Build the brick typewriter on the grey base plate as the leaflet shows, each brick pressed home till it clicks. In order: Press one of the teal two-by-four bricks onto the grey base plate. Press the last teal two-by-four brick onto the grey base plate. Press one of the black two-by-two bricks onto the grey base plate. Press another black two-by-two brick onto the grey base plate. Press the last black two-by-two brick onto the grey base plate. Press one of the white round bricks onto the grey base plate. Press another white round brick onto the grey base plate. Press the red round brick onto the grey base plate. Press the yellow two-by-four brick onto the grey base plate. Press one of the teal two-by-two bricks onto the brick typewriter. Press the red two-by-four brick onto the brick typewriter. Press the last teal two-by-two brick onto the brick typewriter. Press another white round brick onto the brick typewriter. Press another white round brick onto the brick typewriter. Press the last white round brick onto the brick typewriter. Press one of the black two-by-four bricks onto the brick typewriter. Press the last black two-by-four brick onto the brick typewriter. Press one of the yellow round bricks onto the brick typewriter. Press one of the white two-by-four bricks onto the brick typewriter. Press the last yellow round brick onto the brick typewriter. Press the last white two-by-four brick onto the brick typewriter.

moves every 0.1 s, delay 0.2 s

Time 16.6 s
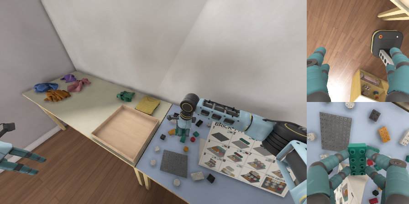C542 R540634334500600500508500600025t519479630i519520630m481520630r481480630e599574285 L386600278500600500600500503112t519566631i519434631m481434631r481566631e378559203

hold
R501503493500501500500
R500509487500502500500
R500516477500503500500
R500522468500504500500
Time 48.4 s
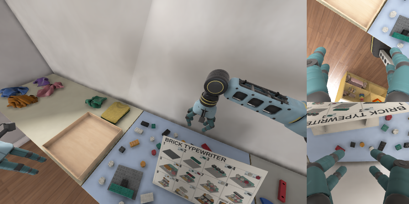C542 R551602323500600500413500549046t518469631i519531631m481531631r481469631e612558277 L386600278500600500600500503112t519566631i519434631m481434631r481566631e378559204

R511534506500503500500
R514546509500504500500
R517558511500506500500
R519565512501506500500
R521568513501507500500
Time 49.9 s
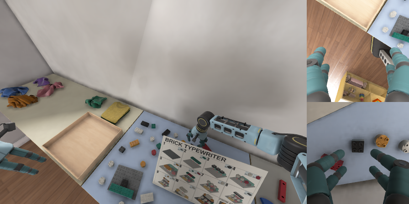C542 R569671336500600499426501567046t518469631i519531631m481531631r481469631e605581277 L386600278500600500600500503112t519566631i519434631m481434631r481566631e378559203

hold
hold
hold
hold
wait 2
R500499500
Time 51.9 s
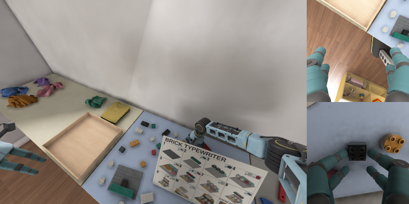C542 R570679337500600500427500568027t518477630i519521630m481516629r481484630e601585278 L386600278500600500600500503112t519566631i519434631m481434631r481566631e378559203

Rt500509498i500486496m500495499r500506498
Rt500519493i500471486m500485493r500515492
R501500499t500529486i500459474m500470479r500530479
Rt500530485i500457472m500471479r500529479
Rt500531484i500455469m500470477r500529477
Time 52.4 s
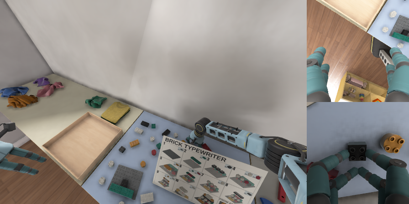C542 R570679337500600500427500568025t518479630i519520630m481505626r481495626e601585278 L386600278500600500600500503112t519566631i519434631m481434631r481566631e378559203

hold
hold
R500492499r500529478
R499484499
R492475501500499500500
R483471503500498500500
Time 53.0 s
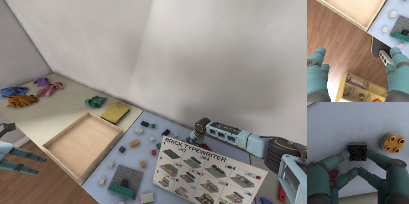C542 R570677337500600500427500568024t518479630i519520630m481505626r481496626e602585278 L386600278500600500600500503112t519566631i519434631m481434631r481566631e378559203

R466472507500496500500e491491513
R451475511500494500500e479495521
R440479513500493500500e469498525
R434482514500493501500e462501526
R432482514500493501500
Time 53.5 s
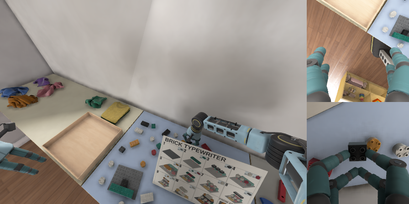C542 R558668340500600500424500564024t518479630i519520630m481505626r481496626e597582283 L386600279500600500600500503112t519566631i519434631m481434631r481566631e377559204

R430483512500493501500
R429486508500493501500
R429491501501493501500
R430496492501492501500
R431501483501492501500e455504509
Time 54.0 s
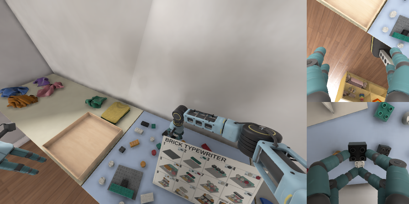C542 R528661345500600500417500556024t518479630i519520630m481505626r481496626e579583293 L386601278500600500600500503112t519566631i519434631m481434631r481566631e378559203

R434506474501492500500
R437509468501493500500
R441510460500493501500
R446510453500493501500
R455509445500493501500
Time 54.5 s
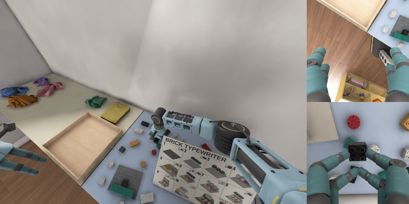C542 R501664335500600501412500547024t518479630i519520630m481505626r481496626e562586294 L387601278500600500600500503112t519566631i519434631m481434631r481566631e378559203

R462508439500493501500
R469506434500493501500e490509495
R473506432500493501500
R475505432500492501500
R476505433500493501500
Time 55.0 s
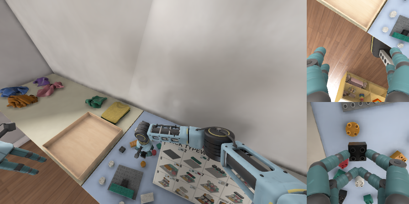C542 R484667311499600501407499538024t518479630i519520630m481505626r481496626e556590292 L387600278500600500600500503112t519566631i519434631m481434631r481566631e378559203

R479505438500493500500
R481506446500494500500
R486507459
R491508472499497500500
Rt501530485i499455468
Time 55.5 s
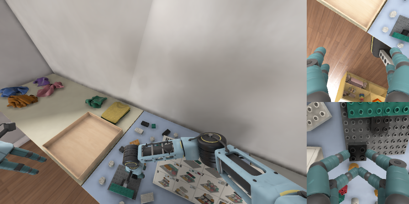C542 R476669289499600502404498529024t518479630i519520630m481505626r481496626e551595288 L387600279500600500600500503112t519566631i519434631m481434631r481566631e378559204

R499503493
hold
R501500498500500501500
hold
hold
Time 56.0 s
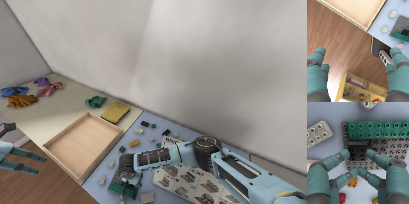C542 R474671284499600501404498528024t519479630i519520630m481505626r481496626e549596287 L387600279500600500600500503112t519566631i519434631m481434631r481566631e378559204

hold
R501504500501498500500
R501508499502497500500
R501511499
R501512498
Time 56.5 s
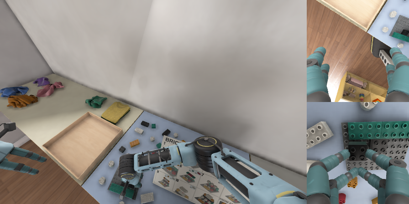C542 R474672284498600501403498526024t519479630i519520630m481505626r481496626e549597287 L387600279500600500600500503112t519566631i519434631m481434631r481566631e378559204

R500511498
R500508498
R500506498
R501505499
hold
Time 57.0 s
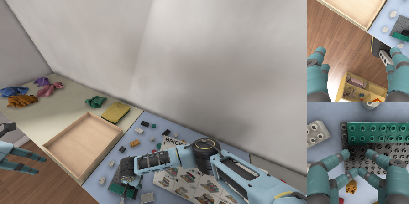C542 R474676283498600502403498525024t519479630i519520630m481505626r481496626e548598286 L387600279500600500600500503112t519566631i519434631m481434631r481566631e378559204

R501501499500500501500
hold
hold
hold
R501503499
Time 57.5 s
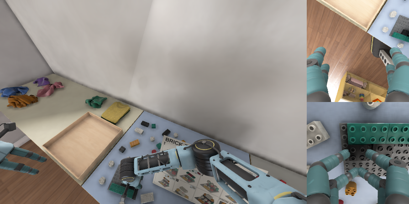C542 R474677283497600502403497525024t519479630i519520630m481505626r481496626e548598285 L387601279500600500600500503112t519566631i519434631m481434631r481566631e378559204

R501506499
R501509499e496500499
R501510499
R501509499
Rt500531484i500456470
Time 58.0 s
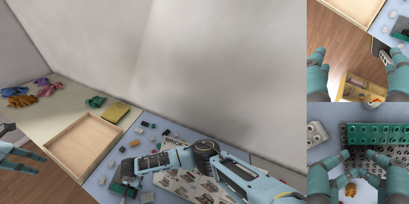C542 R474678284497600502403497525024t519480629i519520630m481505626r481496626e548598286 L387601279500600500600500503112t519566631i519434631m481434631r481566631e378559204

hold
hold
R501503499
R501500499t500524490i500464480m500477484r500523484
R502499499t500508498i500486496m500491496r500508496
R503498499t500499500i500501500m500501500r500499500
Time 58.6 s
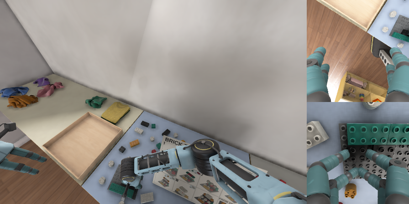C542 R474678284497600501403497525024t519480629i519520630m481505626r481496626e548598286 L386601279500600500600500503112t519566631i519434631m481434631r481566631e378559204

R504496499502500503500t500497500i500503500m500503500r500497500
R504493498503500506500t500495500i500504500m500505500r500495500
R504487498502500507500t500493501i500505500m500514503r500485503
R505481499t500492501i500506500m500516503r500483504
R512475502i500506500m500518503r500481504
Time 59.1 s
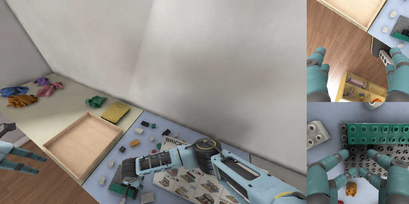C542 R475677283494600504403493525033t519475630i519524631m481509627r481492626e552598286 L387600279500600500600500503112t519566631i519434631m481434631r481566631e378559204

R522470504500500500500t500498500m500513502r500486502
R534463506500500499500m500509501r500491501
R544457507m500505501
R550452508500500498500t500500501e548472512
R553450509499500498500
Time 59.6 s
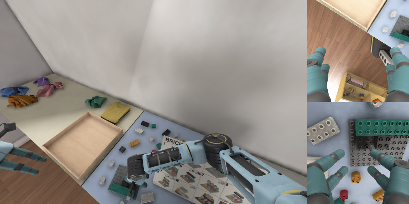C542 R484663285491600504404490525045t519469630i519530631m481529630r481471631e564593291 L387601279500600500600500503112t519566631i519434631m481434631r481566631e378559204

R553448510
R553448510499500498500
R552447511499500497500
R552447512
R551446513
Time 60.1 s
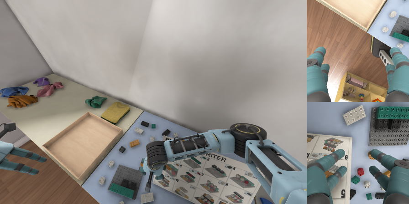C542 R503645289492600504404491525045t519469631i519530631m481530631r481470631e585580292 L386601279500600500600500503112t519566631i519434631m481434631r481566631e378559204

R551446513499500498500
R552447512499500498500
R554450512499500497500
R558454511
R562459510499500498500
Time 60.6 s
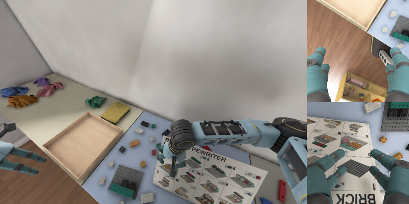C542 R525621295494600503403494525045t519469631i519530631m481530631r481470631e604567284 L386601279500600500600500503112t519566631i519434631m481434631r481566631e378559204

R567466508499500498500
R570473506499500498500
R573482504499500498500
R574488503499500498500
R575493502499500498500
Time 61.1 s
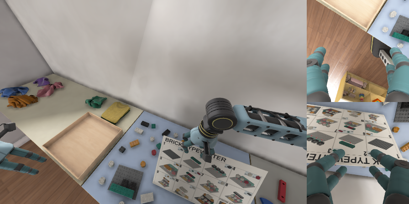C542 R548608298496600502403496525045t519469631i519530631m481530631r481470631e621558262 L386601279500600500600500503112t519566631i519434631m481434631r481566631e378559204

R576495502499500497500
R576496501
R575497501
R571502501499500498500e503495458
R564510500e501499467
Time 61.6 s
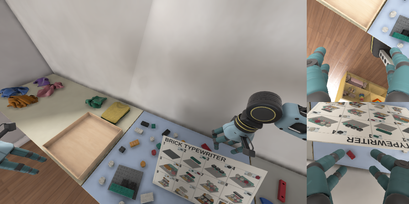C542 R578606300498600501403498525045t519469631i519530631m481530631r481470631e628554237 L386601279500600500600500503112t519566631i519434631m481434631r481566631e377559204

R551528500
R538544500
R525552500500500498500
R515551500
R507543499
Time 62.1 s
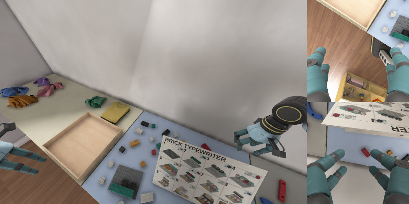C542 R600614300499600500403499525045t519469631i519530631m481530631r481470631e627553229 L386600279500600500600500503112t519566631i519434631m481434631r481566631e377559204

R503533499
R501520498
hold
hold
hold
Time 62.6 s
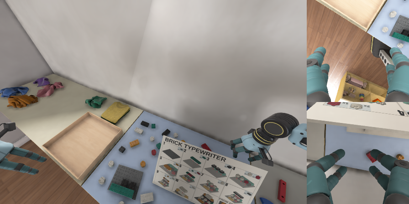C542 R603629300500600500403500525045t519469631i519530631m481530631r481470631e628554231 L386600279500600500600500503112t519566631i519434631m481434631r481566631e377559204

hold
L501500500
L505501503501500498500
L514503509503501494500
L526505516505501488500
R500500500 L539507523507501481500e496496511
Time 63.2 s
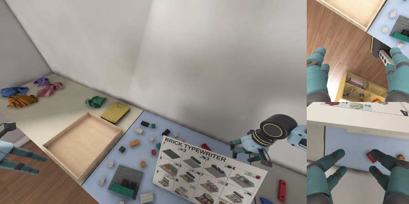C542 R603629300500600500403500525045t519469631i519530631m481530631r481470631e628553231 L387601279501600501600499503112t519566631i519434631m481434631r481566631e377559205

L553506530509500475500e494492513
L565504535510497468500e494490515
L576499540511493462500e494493519
L583491543509487456500e493495523
L585484547506480451500e493497526
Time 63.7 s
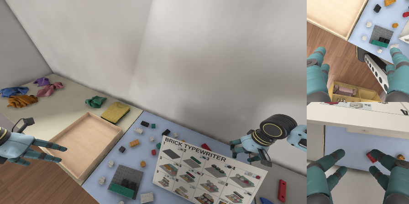C542 R603629300500600500403500525045t519469631i519530631m481530631r481470631e628553231 L407603291530595511595469502112t519566631i519434631m481434631r481566631e375556211

L580478552502473447500e493498529
L569475558496464444500e494500531
L552479564490456444500e495502533
L531492569481448447500e498504534
L510515569473441451500
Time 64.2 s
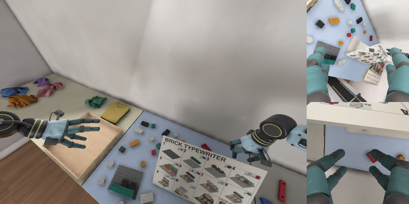C542 R603630300500600500403500525045t519469631i519530631m481530631r481470631e628554231 L442594315578550537541414529112t519566631i519434631m481434631r481566631e372556223

L490543562464436458500
L474574548455432464500
L468594532445430467500e507520541
L475595520439428461500
L494579515436427451500
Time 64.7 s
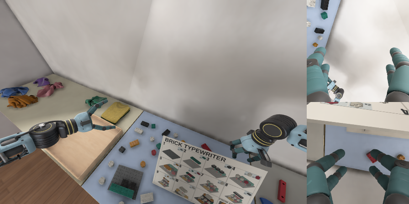C542 R603630300500600500403500525045t519469631i519530631m481530631r481470631e628554230 L439611340550539577447443563112t519566631i519434631m481434631r481566631e373560239

L517554514440427443500
L536534511444428442500
L543524502446429449500e531526553
L534523491448435464500e532526545
L517522481453446482500e530525535
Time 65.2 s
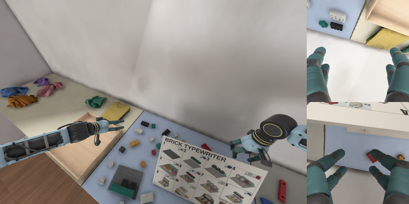C542 R603629300500600500403500525045t519469631i519530631m481530631r481470631e627553230 L444635346521577560408536486112t519566631i519434631m481434631r481566631e381570260

L500520475459460496500e525520526
L490516473466472504500e520516518
L487512474471480507500e517512514
L488508476477486508500e514510511
L490505480482490507500e511508508
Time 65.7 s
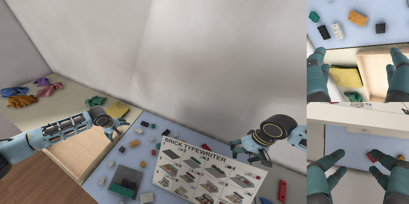C542 R603630300500600500403500525045t519469631i519530631m481530631r481470631e627553230 L446643337507598517441518421112t519566631i519434631m481434631r481566631e391578271

L493502486488494505500
L495501492
hold
L498500498
hold
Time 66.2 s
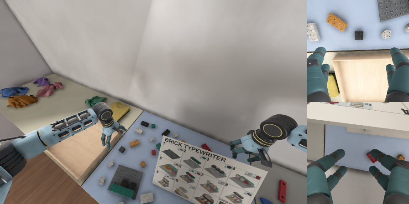C542 R603630300500600500403500525045t519469631i519530631m481530631r481470631e627553230 L443645331500600500448500414112t519566631i519434631m481434631r481566631e393580273

L499499499500500500500
hold
L500501499t500493500i500507500m500507500r500493500
L500508499t500488500i500512500m500512500r500488500
L500517499t500488500i500512500m500512500r500488500
L499528499t500489500i500511500m500511500r500489500
L499537499t500489500i500511500m500511500r500489500
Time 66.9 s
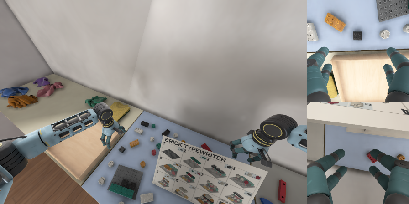C542 R603630300500600500403500525045t519469631i519530631m481530631r481470631e627553230 L443648331500600500448500414093t519554631i519445631m481445631r481555631e394581273

L499546499t500489500i500511500m500511500r500489500
L499550499t500489500i500511500m500511500r500489500
L500548499t500489500i500511500m500511500r500489500
L500542498t500489500i500511500m500511500r500489500
L500532498t500496500i500511500m500511500r500489500
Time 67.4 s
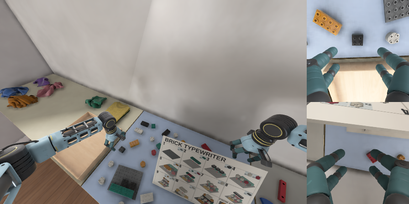C542 R603630300500600500403500525045t519469631i519530631m481530631r481470631e627553230 L443664331500600500448500414065t519540631i519458631m481458631r481542631e398587273

L499522498t500495500i500505500m500505500r500495500
L499512499i500505500m500505500r500495500
Lt500495499i500506499m500506499r500494499
Lt500489497i500516496m500516496r500484496
Lt500499500i500501500m500501500r500499500
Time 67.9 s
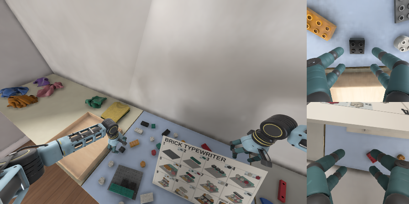C542 R603630300500600500403500525045t519469631i519530631m481530631r481470631e627553230 L443674331500600500448500414047t519532631i519468631m481468631r481532631e401591273

hold
hold
hold
L499500499t500501500i500498500m500498500r500502500
L498500499
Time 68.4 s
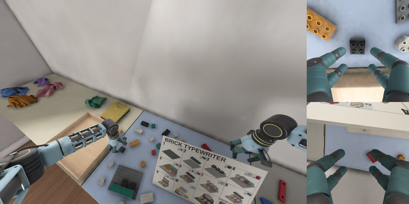C542 R603630300500600500403500525045t519469631i519530631m481530631r481470631e627553230 L443674331500600500448500414044t519530631i519470631m481470631r481530631e401591273

hold
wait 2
L499506500
L499513501t500496500i500504500m500504500r500496500
L500516501t500493499i500511498m500511498r500489498
L500514500t500497500i500504500m500504500r500496500
